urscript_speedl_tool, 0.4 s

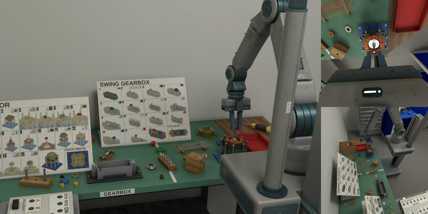R 328 691 1575, 5 98 -17, 97 -1 23, 19. Base. Camera 846, 1 36 93, 100 -2 0

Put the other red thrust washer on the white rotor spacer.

speedl(in_tool([0.008, 0.000, 0.046, 0.01, 0.00, -0.01]), a=5)
rq_move(228)
set_base([0.000, 0.000, 0.000])
